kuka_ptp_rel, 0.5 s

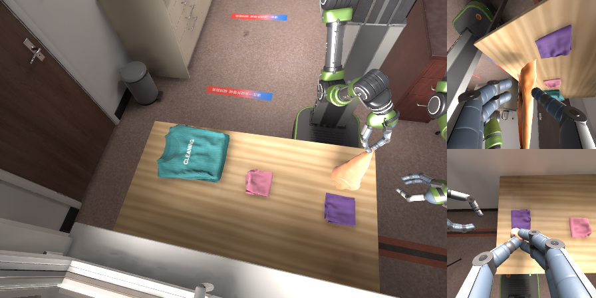R joints -15 28 122 35 -111 114, 587 -47 1163, 48 -1 -88, 5 -100 4, 0, tips 0 -6 146, 12 3 147, -12 4 148. L joints 5 39 70 53 -90 167, 661 114 1037, -36 -57 -74, 84 -53 0, 32, tips 0 25 145, 12 -24 147, -12 -24 147. Torso joints 658. Base. Camera 1071 -378 2022, -41 -19 -89, -20 97 -11

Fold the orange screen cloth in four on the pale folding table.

L: PTP_REL {A1 -0.04, A2 -0.01, A3 -0.14, A4 -0.01, A5 0.12, A6 -0.10}
L: GRIP(32.0)
